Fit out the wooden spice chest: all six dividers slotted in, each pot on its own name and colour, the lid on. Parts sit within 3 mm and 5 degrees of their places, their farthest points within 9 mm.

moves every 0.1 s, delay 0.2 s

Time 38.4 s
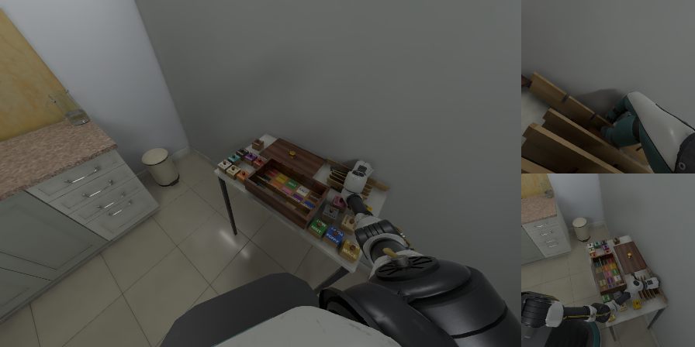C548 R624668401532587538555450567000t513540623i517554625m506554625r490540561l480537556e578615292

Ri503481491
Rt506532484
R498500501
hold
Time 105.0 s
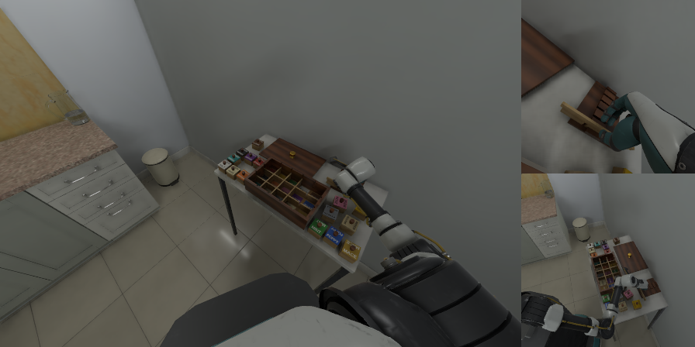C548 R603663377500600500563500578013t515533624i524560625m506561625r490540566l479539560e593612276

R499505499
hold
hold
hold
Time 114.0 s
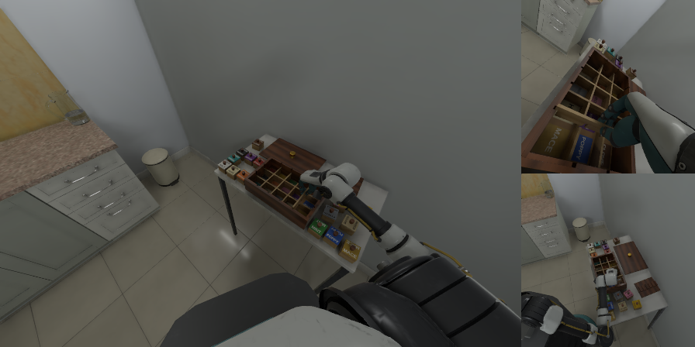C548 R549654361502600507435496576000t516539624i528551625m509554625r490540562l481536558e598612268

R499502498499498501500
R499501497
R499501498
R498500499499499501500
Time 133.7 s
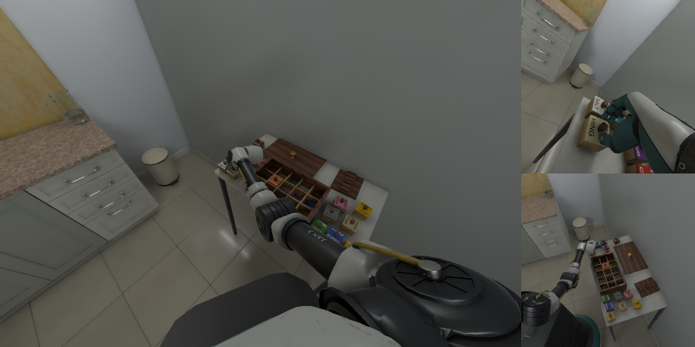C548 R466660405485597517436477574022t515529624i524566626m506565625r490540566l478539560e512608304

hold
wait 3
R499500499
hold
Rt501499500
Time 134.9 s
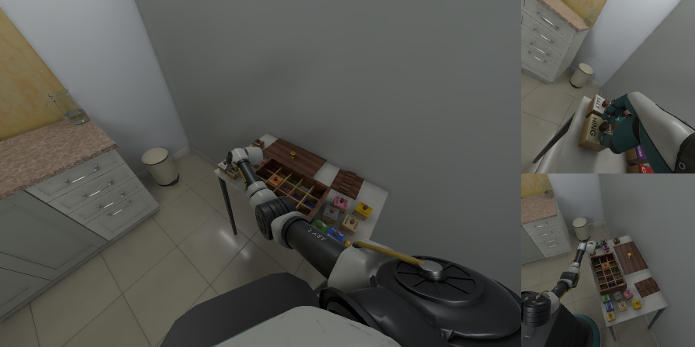C548 R466661405485597517436477574021t515529624i524564626m506564625r490540566l478539560e511607305

Rt500504500m500495500
Rt500504500i500501500m500495500
Rt501500500i500499500m500499500
Rt501504499i499496499m500498499r500500499l501500499
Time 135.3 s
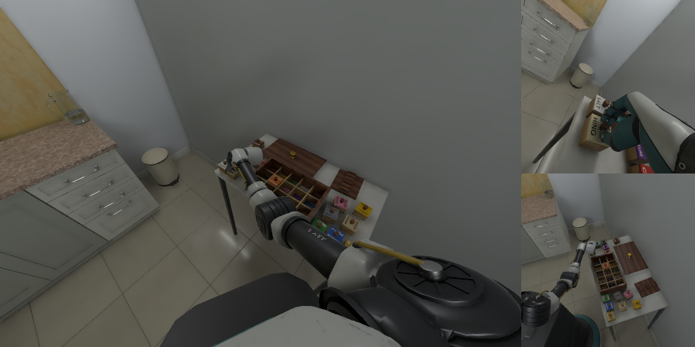C548 R466661405485597517436477574012t515533625i524560626m507559626r490540566l478539560e511607305

Rt501508497i499493498m500496497r500500497l501501498
Rt501511497i499493498m499494497l501500497
Rr500500497l501500497
Rt501511497r500500497l500500497
R500499498r500500497
R500497498i498493498r500500497l500500498
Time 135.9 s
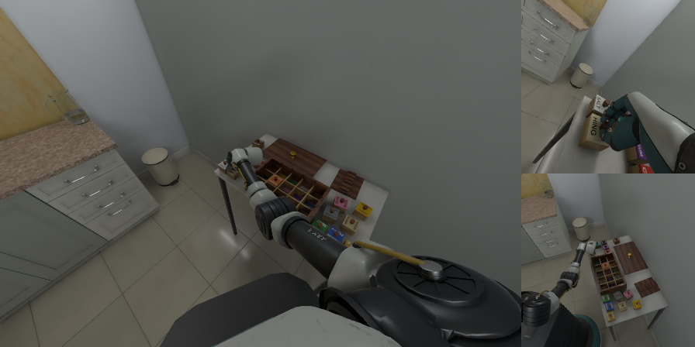C548 R466661405485597517436477574009t515534624i524558626m506557625r490540562l479539556e511607305

R500493498r500500497l500501498
R500487498
R502475497r500501498l500501498
R506463494
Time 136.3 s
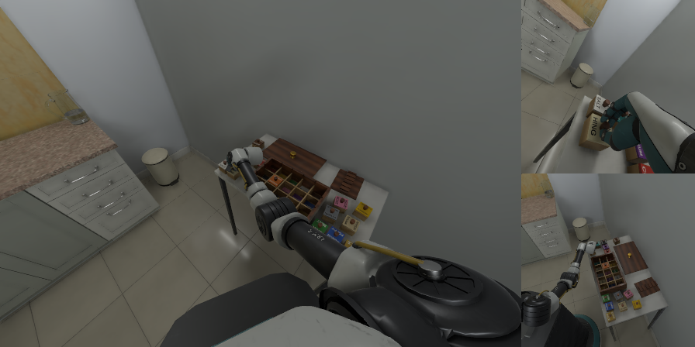C548 R466660404485597517436478574009t515534624i524558626m506557625r490540559l479540553e512608304

R514454489500501499500
R524451481r499501498l500501499
R534456474
R541465468499500500500
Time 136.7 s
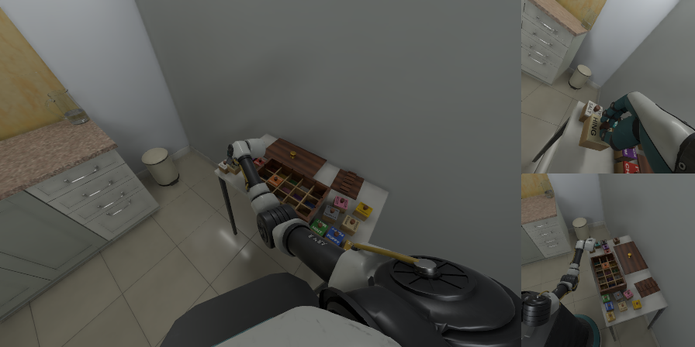C548 R471645401486598517437478574009t515534624i524558626m506557625r490541557l478541552e514613299

R545475464r500502499
R548482462499501499500
R549488461499501499500
R550493461498501499500
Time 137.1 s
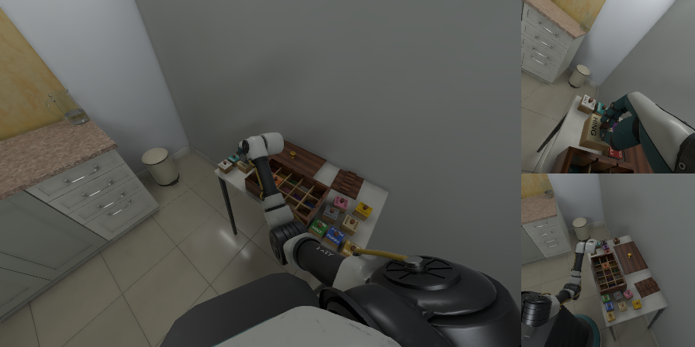C548 R488634388486598517437478575009t515534624i524558626m506557625r490543556l478542551e524623292

R551497461
R551498461
R551500461499500499500
R550501461499501499500
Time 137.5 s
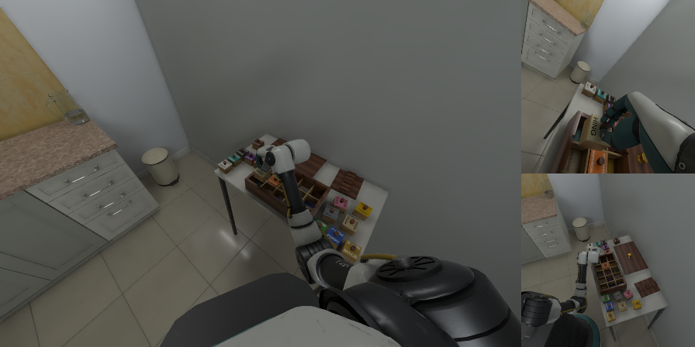C548 R508633374487598516438480576009t515534624i524558626m506557625r490543556l478542551e546630282

R548506462
R543511465
R536517470499500500500
R524523479t500510497m501497499
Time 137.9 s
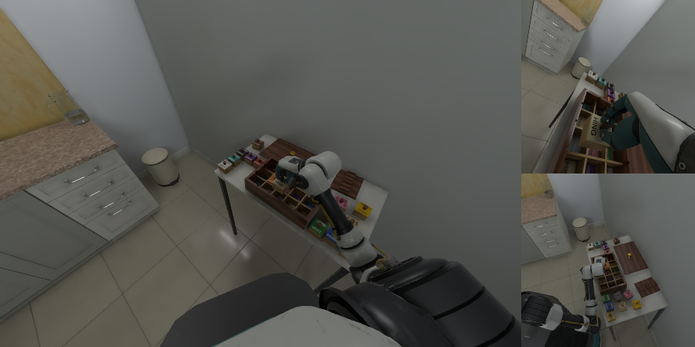C548 R527635360488598515439481577009t515534624i524558626m506557625r490543556l478542551e583623269

R512525489499500500500
R503521496
R499514499
R499507501
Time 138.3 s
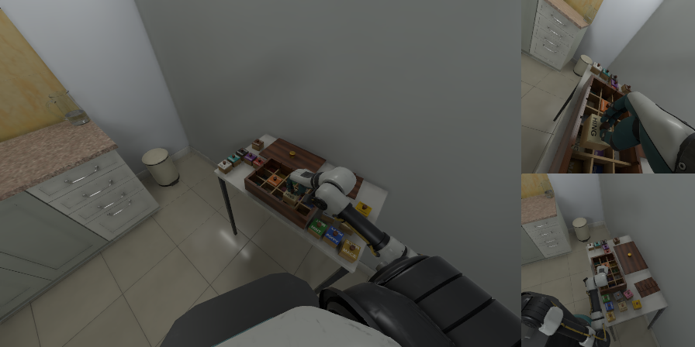C548 R534644354488598514439481577009t514534624i524558626m507558625r490543556l478542551e595615262

R500503501
hold
R499499500
hold
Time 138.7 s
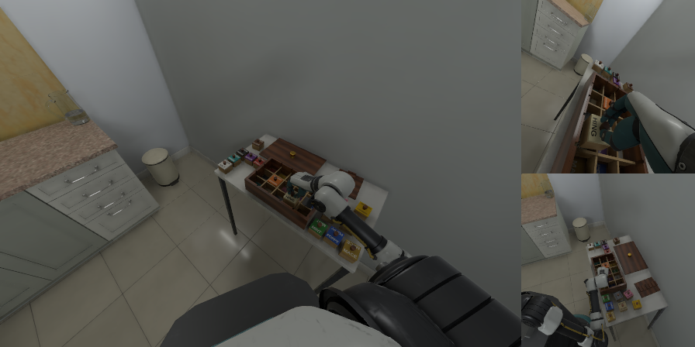C548 R534647354488598514439482577009t514534624i524558626m507558625r490543556l478542551e595617261

hold
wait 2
R498499501
hold
hold
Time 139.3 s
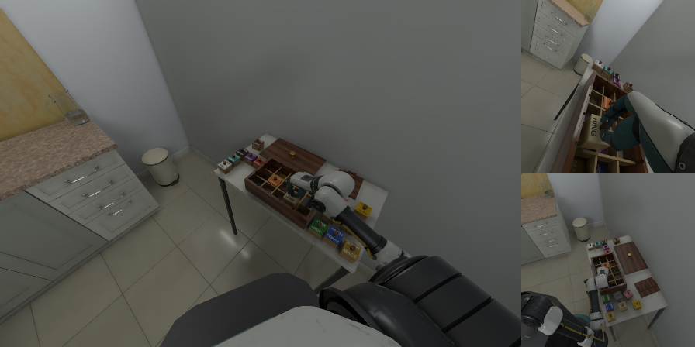C548 R534647354488598514439482577009t514534624i524558626m507558625r490543556l478542551e594617261

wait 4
R498499499500501500500
R497501498500502501500
R497503497499504502500t502510497
R497503497499504502500
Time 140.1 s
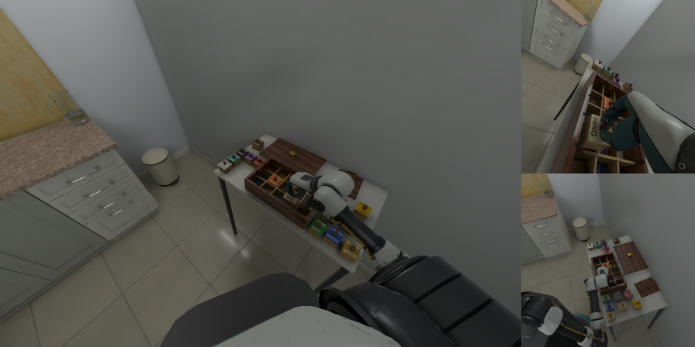C548 R534647354488598514440481578009t514534624i524558626m507558625r490543556l478542551e593618260

R497503497499503502500
R498503498500502501500
R499504499
R499505500
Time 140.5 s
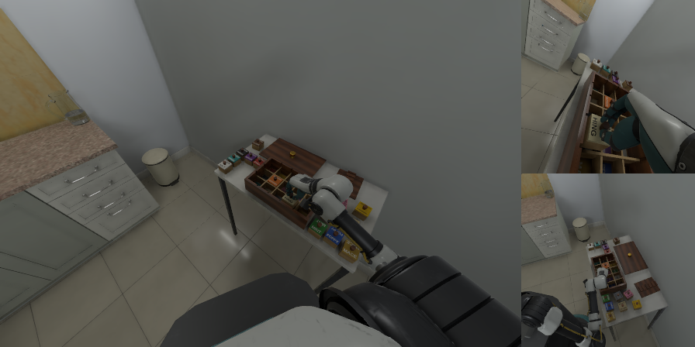C548 R533649353486598514444481580009t514534624i524558626m507558625r490543556l478542551e592620258

R498505500
R498505500
R498504500
R499505500
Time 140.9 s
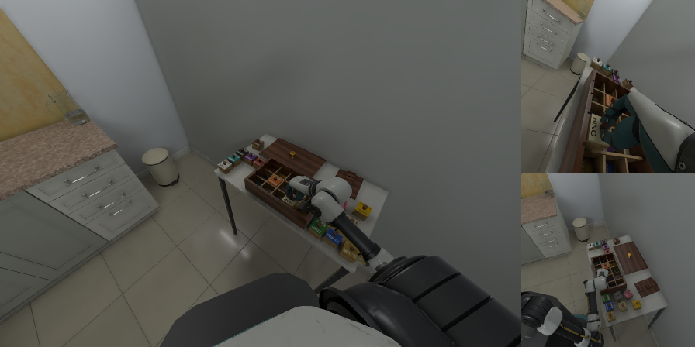C548 R533651353486598514444481581009t514534624i524558626m507558625r490543556l478542551e590621257

R499505500
R499505500
R499505500
R499505500
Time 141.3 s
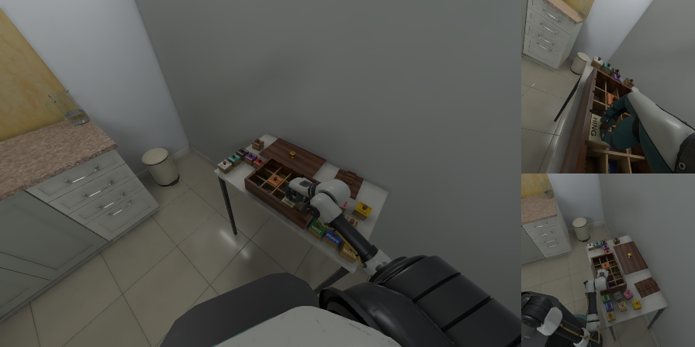C548 R533654353486598514444481581009t514534624i524558626m507558625r490543556l478542551e588622256

R499505499
R499505499
R499505500
R499505500
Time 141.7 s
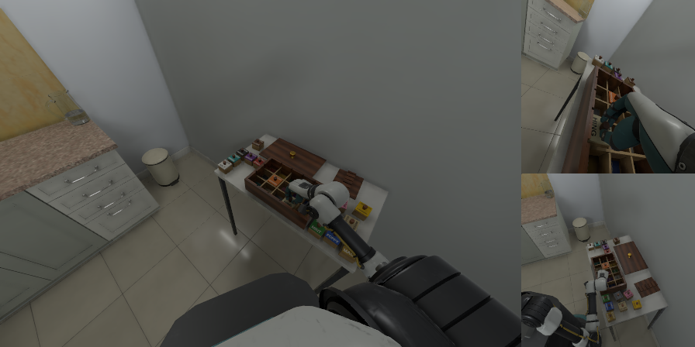C548 R533656353486598514444480581009t514534624i524558626m507558625r490543556l478542551e587623255

R498505500
R498505500
R499503500
R499501500
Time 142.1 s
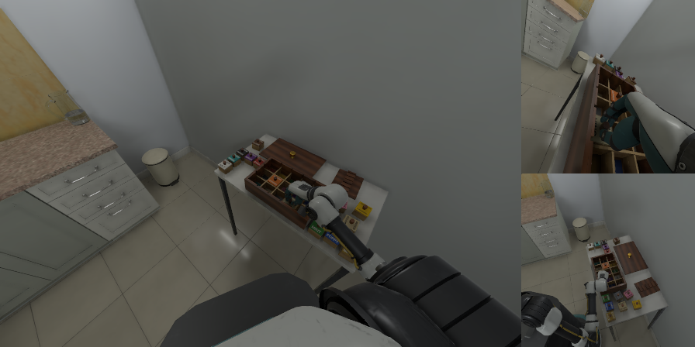C548 R533659353486598514444480581009t514534624i524558626m507558625r490543556l478542551e585624254

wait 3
R499499500t501505499i500497499m500498499
Rt500499500i500501500m500501500
R499498500t500498500i500503500m500502500
Rt500497500i499503500m500504500
R499499500m500503500
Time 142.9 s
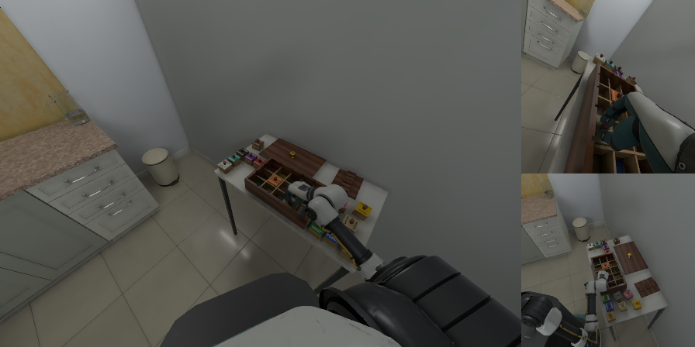C548 R533659353486598514444480581011t514533624i524559626m507558625r490543556l478542551e585624254

R499499500t500498500i500501500
Rt501500500i500502500m500502500r500499502l500499503
R499498500m500501500l500499504
R499496500t500501500r500497503
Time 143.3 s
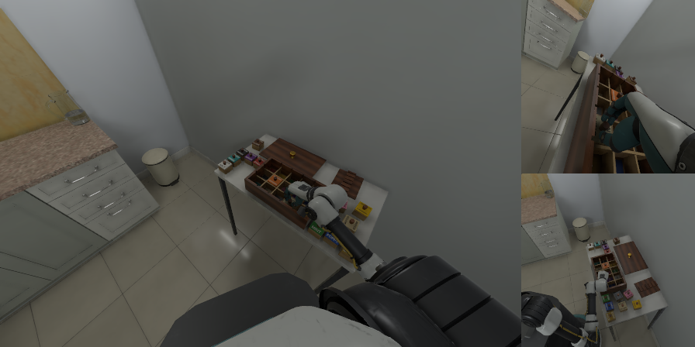C548 R533659353486598514444480581017t514530624i524562626m507562625r490543556l478541552e585624254

R499492500r500498505l501499504
R499488500i500500499r500499504l501498503
R498483500r500500503l501499503
R498479500i500499500r500500502
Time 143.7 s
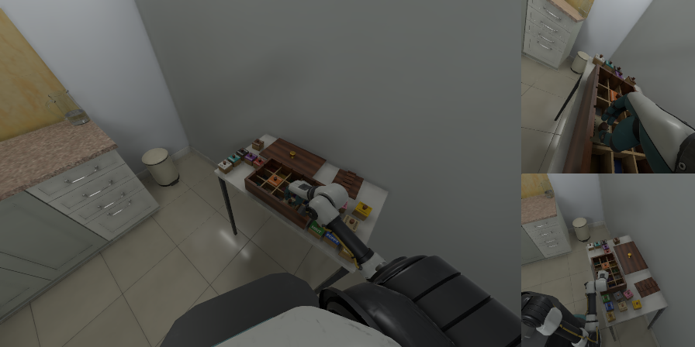C548 R533656353486598514444481581017t515531624i523563626m507563625r490540561l478539557e587623255

R499479500r500500502l500500502
R499482500r500500502
R498488500r500500502
R498494500r500500502
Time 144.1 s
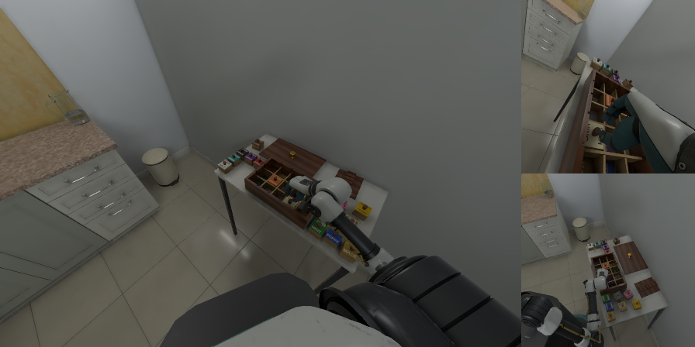C548 R533649353486598514444481581016t515531624i523563626m507563625r490540564l478539559e591620258

hold
hold
B500501499
B498505491
B495514475
